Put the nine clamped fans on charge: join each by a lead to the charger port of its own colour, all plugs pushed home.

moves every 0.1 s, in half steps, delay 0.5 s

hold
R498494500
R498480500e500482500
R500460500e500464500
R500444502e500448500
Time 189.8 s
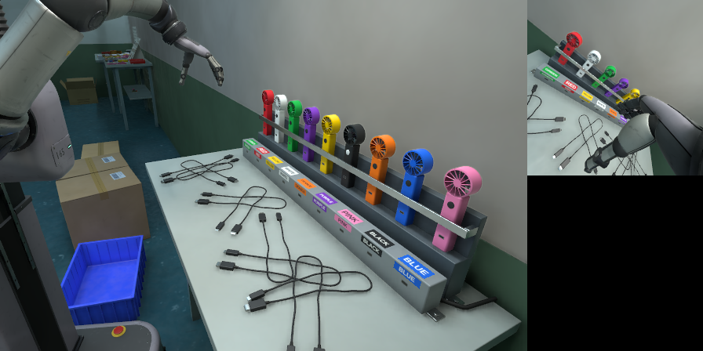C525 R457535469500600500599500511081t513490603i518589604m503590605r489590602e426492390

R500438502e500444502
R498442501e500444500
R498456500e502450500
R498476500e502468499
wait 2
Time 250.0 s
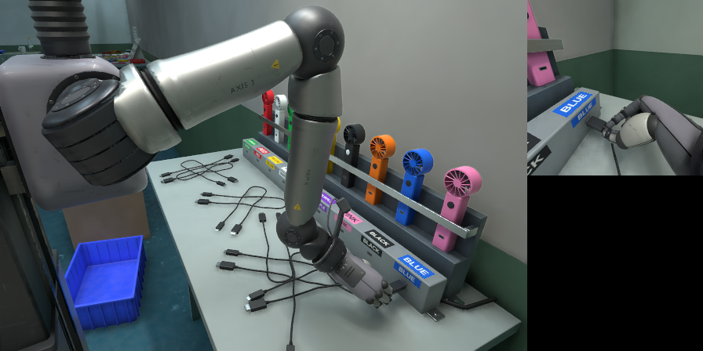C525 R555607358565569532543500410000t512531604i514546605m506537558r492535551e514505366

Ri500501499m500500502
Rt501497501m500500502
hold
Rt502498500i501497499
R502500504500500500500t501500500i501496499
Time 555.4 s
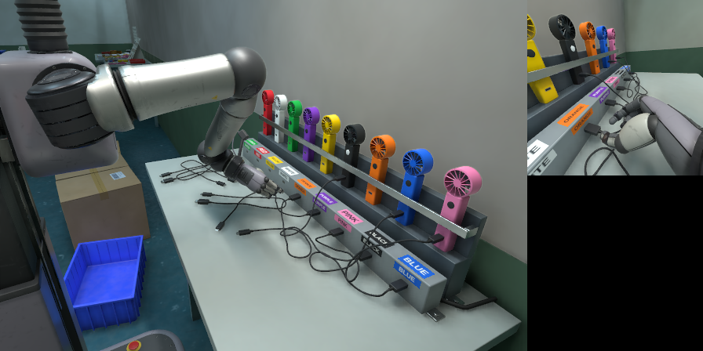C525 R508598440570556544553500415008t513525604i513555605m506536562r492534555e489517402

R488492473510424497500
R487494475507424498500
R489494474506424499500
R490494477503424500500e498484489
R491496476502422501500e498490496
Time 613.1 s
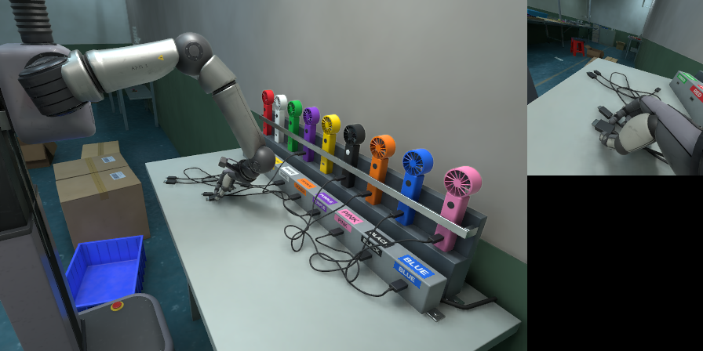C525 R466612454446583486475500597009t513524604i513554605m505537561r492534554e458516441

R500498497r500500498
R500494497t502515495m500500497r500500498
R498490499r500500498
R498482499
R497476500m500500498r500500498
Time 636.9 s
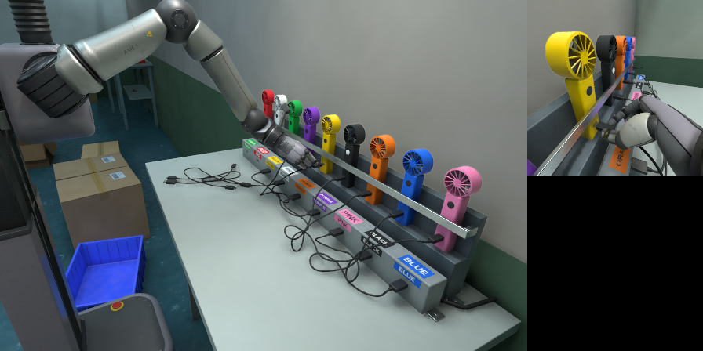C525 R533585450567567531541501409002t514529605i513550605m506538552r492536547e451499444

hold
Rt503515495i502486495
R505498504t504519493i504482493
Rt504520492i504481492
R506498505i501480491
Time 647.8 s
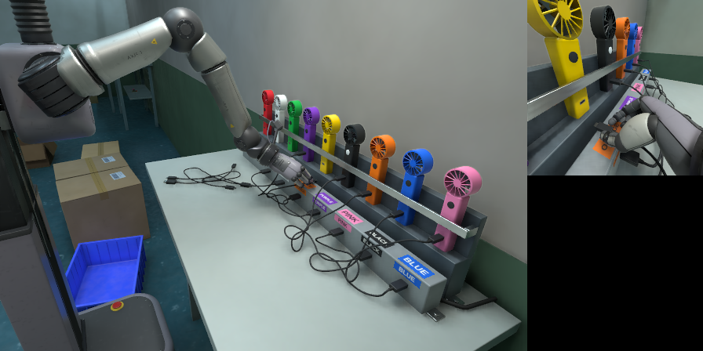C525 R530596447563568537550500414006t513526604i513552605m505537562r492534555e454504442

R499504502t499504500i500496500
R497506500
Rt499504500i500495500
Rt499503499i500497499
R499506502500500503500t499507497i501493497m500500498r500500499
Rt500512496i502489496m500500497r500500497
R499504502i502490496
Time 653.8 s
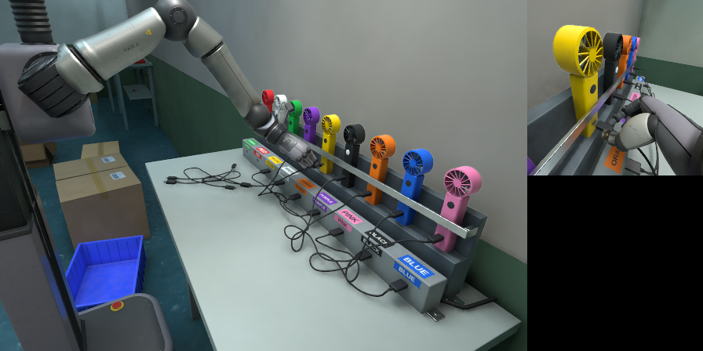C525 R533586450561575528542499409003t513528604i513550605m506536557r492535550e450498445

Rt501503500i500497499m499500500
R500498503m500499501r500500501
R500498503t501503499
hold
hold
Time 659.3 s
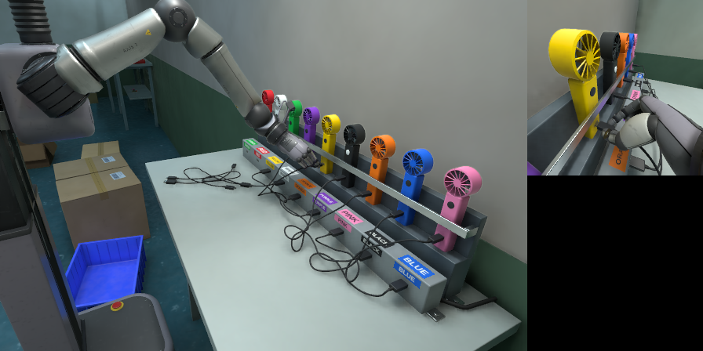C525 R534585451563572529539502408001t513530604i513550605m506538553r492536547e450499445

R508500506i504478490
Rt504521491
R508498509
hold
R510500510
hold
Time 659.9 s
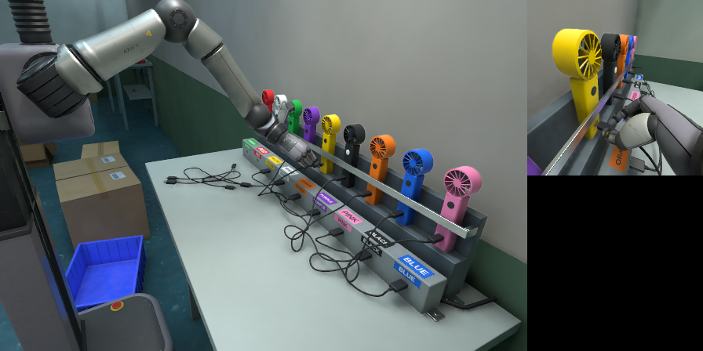C525 R534585451563572528539501408001t513530604i513550605m506538553r492536547e450499445

hold
hold
R509502512t507525488i505473486
R509504512t507526487i505472485
R509504512
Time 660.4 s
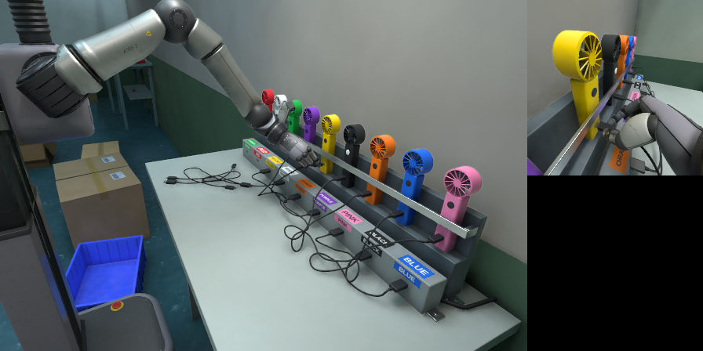C525 R534585451564572528539501408001t513530604i514550605m506538553r492536547e450499445

R509504512
Ri506473486
R510502513
hold
R513504512
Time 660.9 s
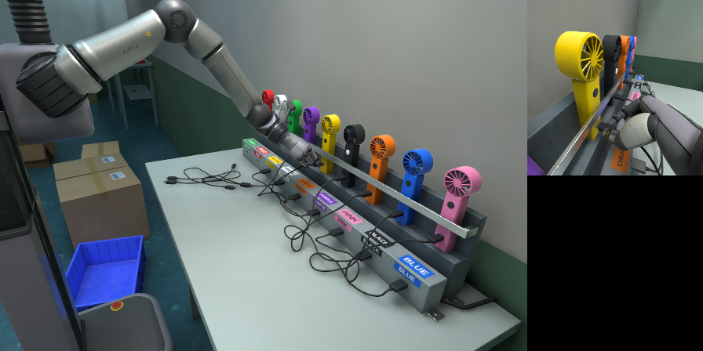C525 R534585451564572528539501408001t513531603i513550605m506538553r492536547e450500445

hold
hold
hold
Rt508527487i507471484
R512504514t508528486i507470483
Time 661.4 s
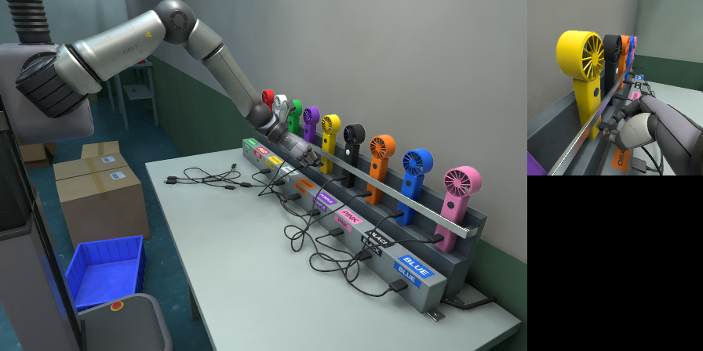C525 R535585451564572527538501408000t513531603i513550605m506538553r492536547e450500445

hold
R514504515t508528485
hold
R515504514
hold
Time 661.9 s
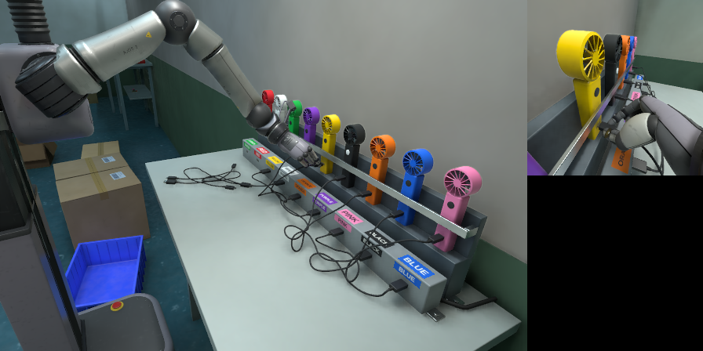C525 R535585451564572527538501408000t513531603i513550605m506538553r492536547e450500445

hold
hold
R510502510t505524488i506473486
R510502507t504522490i505476488
R506502505t504520492i504477490
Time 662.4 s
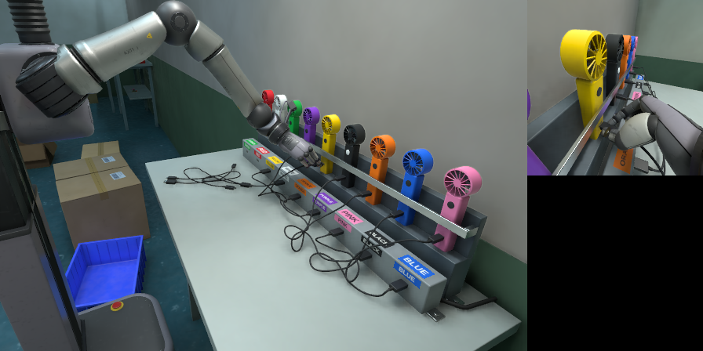C525 R535585452564572527539501408000t515531603i513550605m506538553r492536547e451501445

R505500504t504518493i504479491
R503500502t504518493i504480491
Rt504517493
R502500504i504481492
hold
Rt503517494i503482493
hold
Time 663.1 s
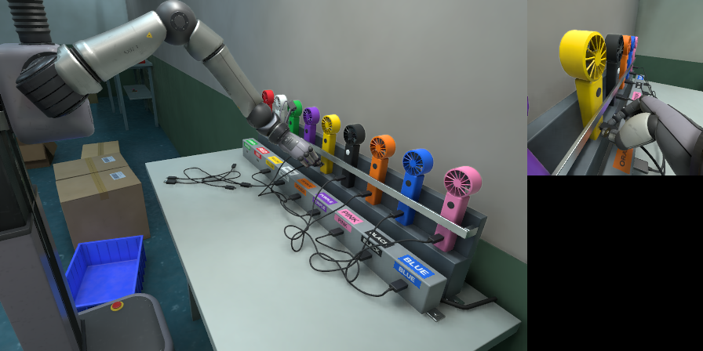C525 R535585452564572528539501408001t514530604i513550605m506538553r492536547e450500445

Rt503516494
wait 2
R503502502
Rt501508498i501491497
Rt500501500i500499500
Rt500499500i500502500
Rt501498500i500503500
Rt501497500i500503500
R497498500t500492500i500508500m500500502r500499502
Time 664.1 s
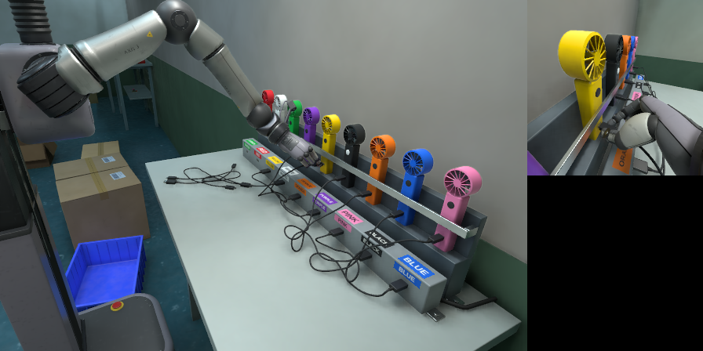C525 R535585451564572528539501408002t515530604i513549605m506538553r492536547e450500445

Rt499492500m500499505r500499504
Rt498494500r500500505
Rm499500505r500499505
Rm499500505r500499504
Rr500499503
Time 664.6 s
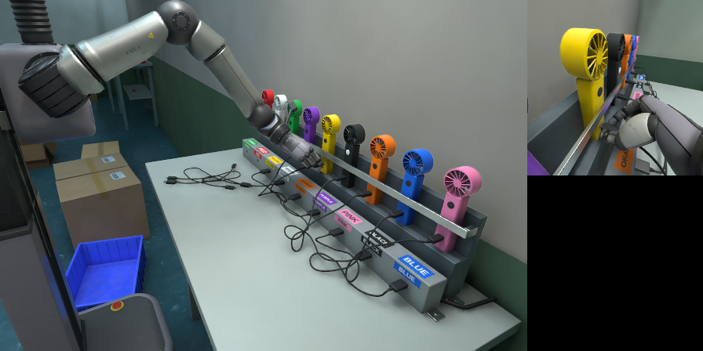C525 R536586452563572528539501408007t515526605i513553606m506538553r492536547e451500445

hold
Rr500500501
R497498500m500500501r500500501
R496498499
R492496497
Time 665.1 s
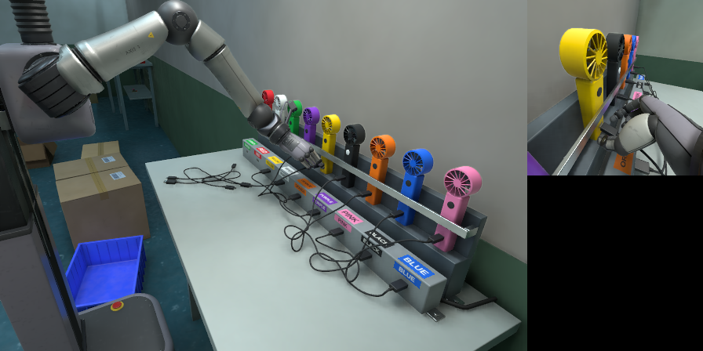C525 R536585452563572528539501408017t513519605i513560606m505537560r492534554e450500445

R490496497500504497500
R488494499501512496500
R487496500502522491500
R484496501502532487500
R482500501504536485500
R483500500502538484500
R486502502501536486500
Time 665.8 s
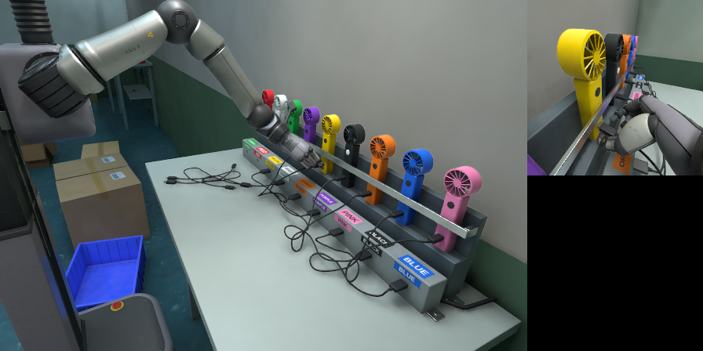C525 R535585451564572527538501408017t513519605i513560606m505537562r492534555e450499446

R489504502500532487500
R493502502500522493500
R496502502501512496500
hold
hold
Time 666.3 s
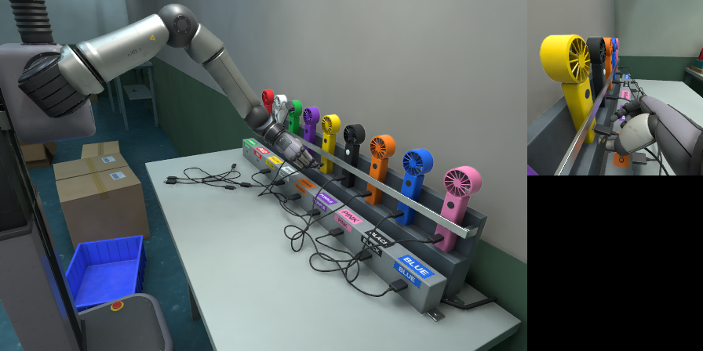C525 R532585450575565512516500401017t513519605i513560606m505537562r492534555e450503450

hold
R497498500t500505500i500495500
R497500500i500494500
Rt500505500
R497502500t500505500i500494500
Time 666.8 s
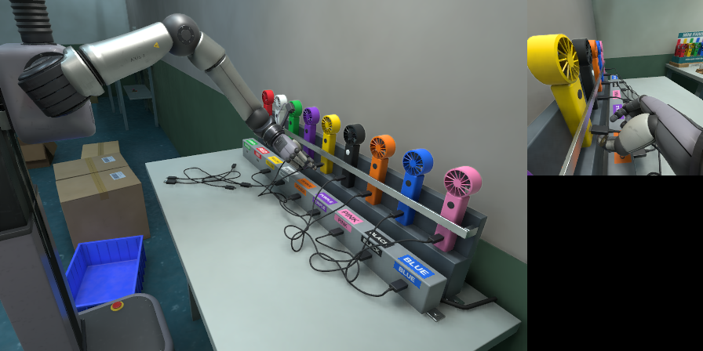C525 R532586450579561503503500400017t513519605i513560606m505537562r492534555e450506451

Ri500494500
Rt499504500i500494500
R499498502t499505500i500493500
R500496503t500501499i500497499
R502496504t501506498i501492497m500500499r500500499
R502496504t502512496i503486494m500500497r500500497
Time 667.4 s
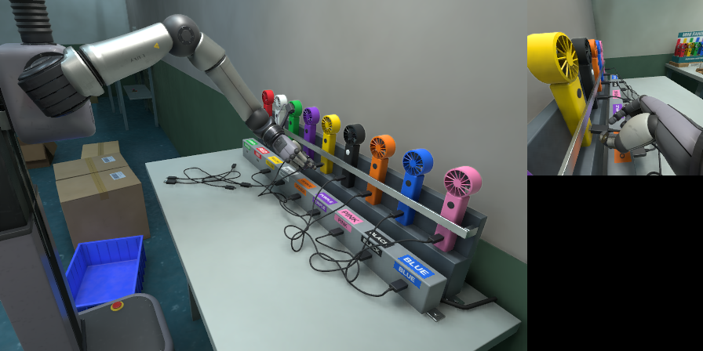C525 R532586450579561503504500400007t513525605i513553606m505537562r492534555e450507451

R504496505t502516494i503484493
Rm500500497
Rt503516495m500500497r500500498
Rt503515495r500500498
Ri503484494m500500497r500500498
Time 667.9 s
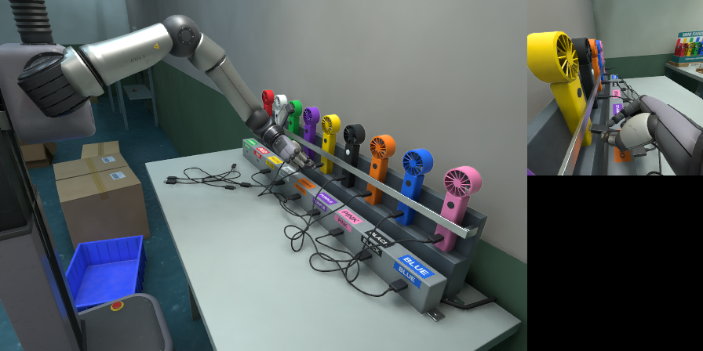C525 R532586451579561503504500400003t512527604i513549606m505537562r492534555e450507451

hold
Rm500500498r500500498
Rt503514495m500500498
Rt502507498i500491497m500500499r500500499
Rt499500500i499500500m500500501r500500501
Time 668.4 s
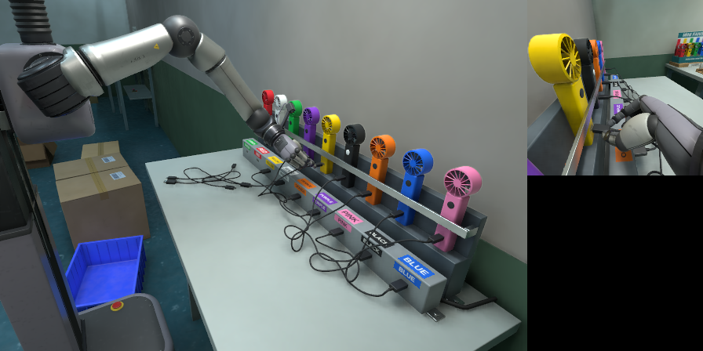C525 R532586451579561503504500400002t512528604i514549605m505537557r492534551e450507451

R500498500t500498500i500501500
R498500499t500497500i500503500
R494500498501504498500t501496500i500503500
R492500501504510495500t501494500i499507499m500500502r500500502
R490502503505516494500t500496500i498505499m500499504r500500503
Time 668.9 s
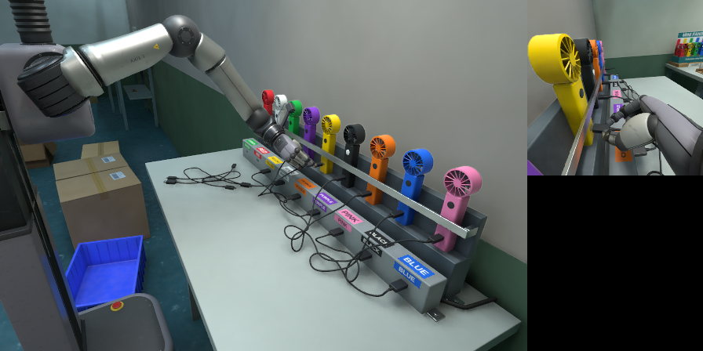C525 R532586451579561503503500400002t512528604i515550606m505537555r492534549e450507451

R491502506504520491500t500498500m500500504r500500504
R492502504504516491500m500500504
Ri499500500m500500502r500500502
R496498502502504497500m500500502
Rr500500501
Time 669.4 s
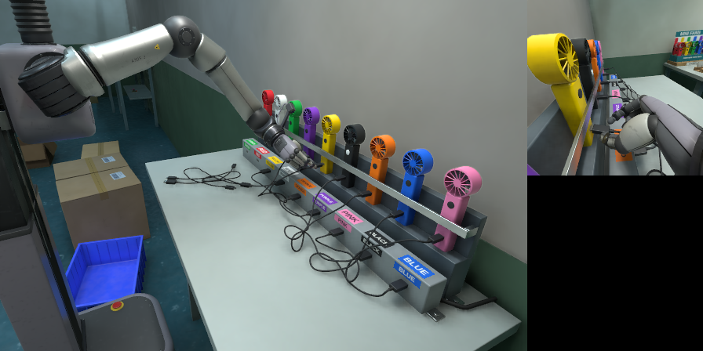C525 R532586451580560500499502400011t512522604i515556605m505537558r492534552e450508452

R497498500
hold
Rt501503500i500497500
R497502500t501504500i500496500
R497504500i500496500
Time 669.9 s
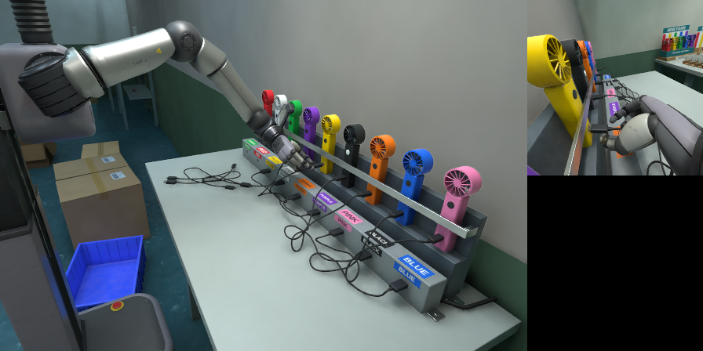C525 R531586452582556496492504400012t512522604i513557605m505537562r492534555e450510453

Rt500503500i500496500
R498502503t500503500i500496500
Ri500495500
R499498502t500503500i501495500
Rt500503501i500499500
R502496501i500501500
R502494501499496502500t500504500
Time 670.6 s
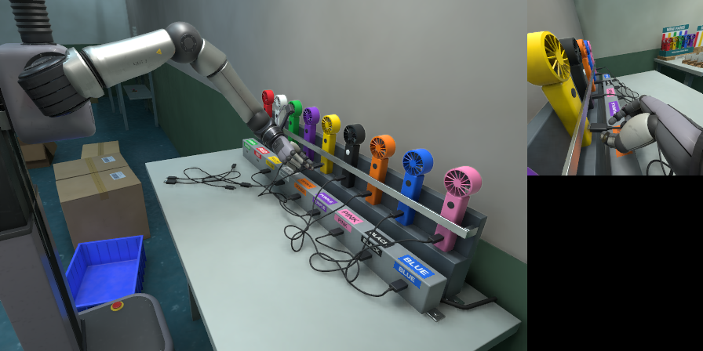C525 R531587451582557496492504400006t513526604i513552605m505537562r492534555e451511453

R503494500496492505500t500503499i501494499
R502492497495488506500t501506497i502489497m500500498r500500498e494486501
R504492495495486506500m500500497
R505490496495486506500t501507497i502488496r500500497
R505490496496486505500t501509497i502487496m500500497
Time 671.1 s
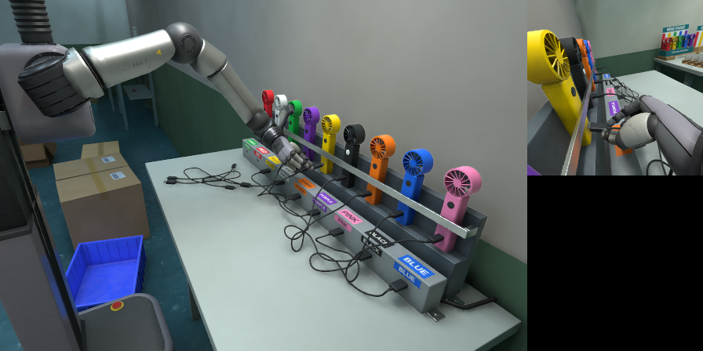C525 R531587452582557496492504400002t513530605i513551606m505537562r492534555e451511453

R504494498498490503500t501510497i502486495r500500498
Rt501511497i502485495m500500497r500500498
R503498502i503485494r500500498
Rt502513496i503484494m500500497r500500498
hold
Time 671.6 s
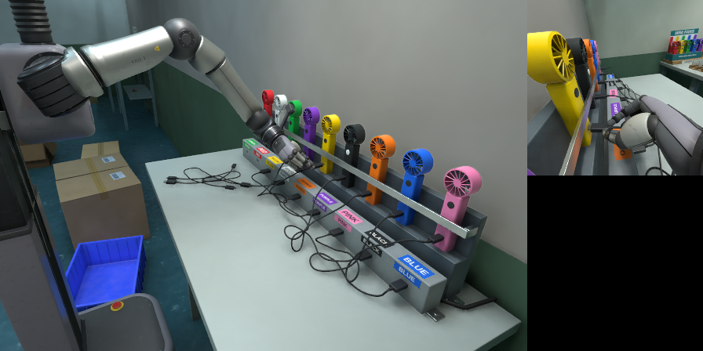C525 R531586451580560500500501400000t513531604i513549606m505537559r492534553e450508452

Rt502513495m500500498r500501498
R504498505t502514495i503482493m500500498
R505498506r500501498
R506496509t502513495m500501498
R510496513t502507497i495487494m500501499r500501499
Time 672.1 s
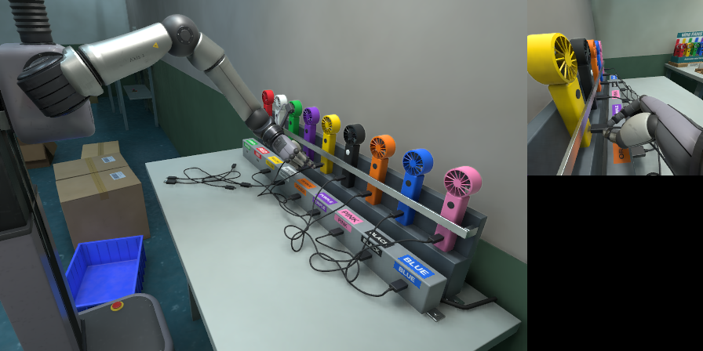C525 R531586450579561502503500400000t512532604i514549606m505537556r492534550e450507452

R508500509
R504500505t503500500i497498499m500500501
Rt503493504i497506503m500498510r500498508
Rt504495504i498505503
R499498502
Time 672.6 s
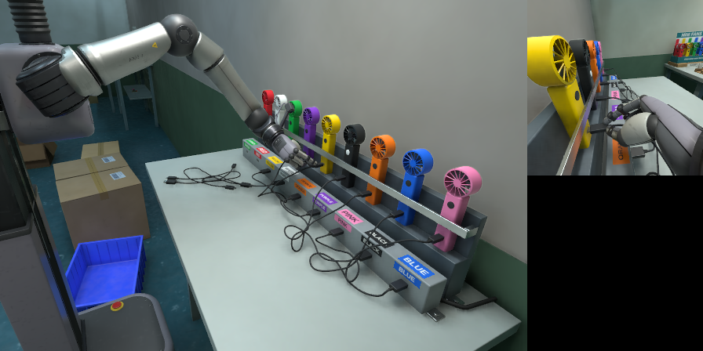C525 R532585451579561503503500400000t511542601i520537602m505538553r492535548e450507452

Rt506498501i500501501
Rt507505499i501494498m500501498r500500499
Rt507504499i501495498m500500497r500500497
R498498499500492497500t506500500i500500499m500500498r500500498
R498498496501480496500t505490502i499510502m500500501r500500501
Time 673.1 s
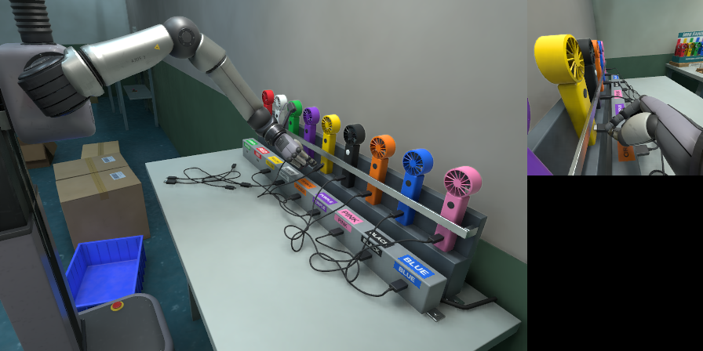C525 R533585452579561503503500400000t507539602i515540604m505536561r492534554e450508452

R499496492500468493500t505481502i499519502m500500502
R500496487502460491500t504479502i498521503m500500502r500500502
R498498486502454491500t503485501i499515501
R498498486502452491500r500500501
R498500486503454492500t501498500
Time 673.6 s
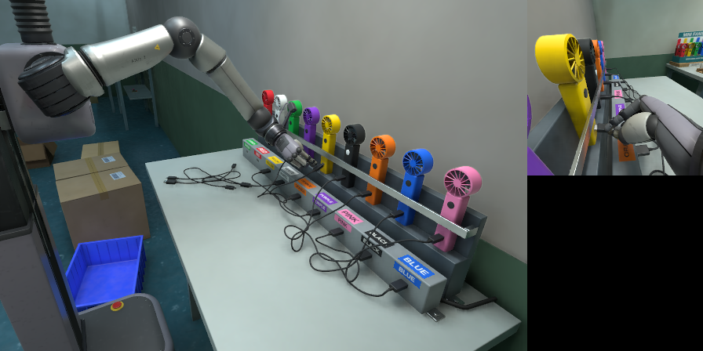C525 R533586452579561504505500400000t507540602i515538603m505536560r492534553e450507452

R498500486503456492500
R500502490504468495500i499500500
R498506496502480497500
R497510500
R498512503
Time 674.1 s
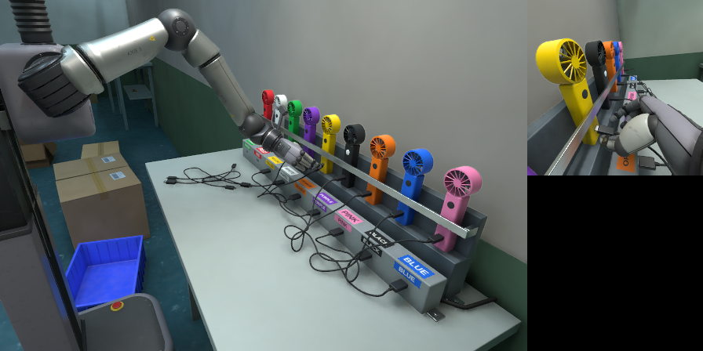C525 R534585450578555529535499406015t511520604i514559606m505536562r492534555e447503453

R499508502
hold
R497500500
hold
hold
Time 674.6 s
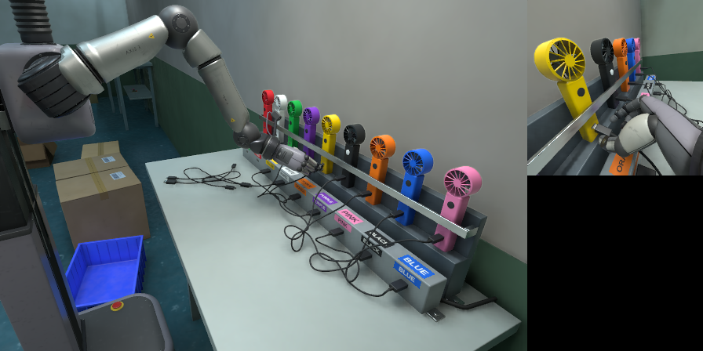C525 R533587449573553544551500414016t512519604i513559606m505536562r492534555e450503448

hold
R497500500i500498500
R498502503t501504501i500494500
hold
R498502503t500504500i500494500
Rt500505500i500494500
Rt500505500i501494500
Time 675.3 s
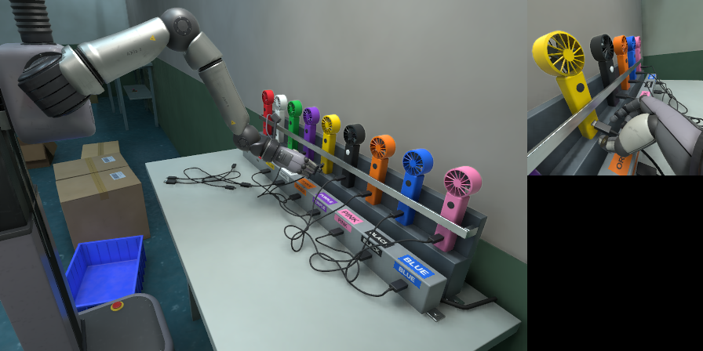C525 R534588449573553544551500414016t512519604i513559606m505536562r492534555e451504448

Rt500505500i501494500
Rt500505500i500499500
R499496502499502502500t500503499i500496499
R498494503498504503500t501507498i501491497m500500499r500500499
R498490503495506506500t501510496i502487495m500500497r500500497
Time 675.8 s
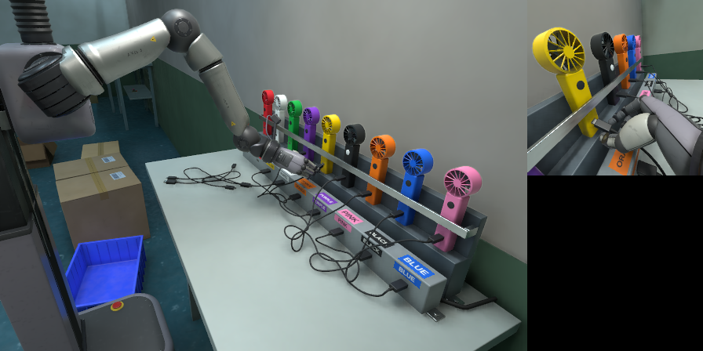C525 R534588449573553544551500414005t513525605i513551606m505536562r492534555e451504449

R496488505494508511500
R496486505493510512500t501511497i502488496m500500497
R497486508493512512500m500500497r500500498
R500484507493512512500r500500498
R500486507493510512500
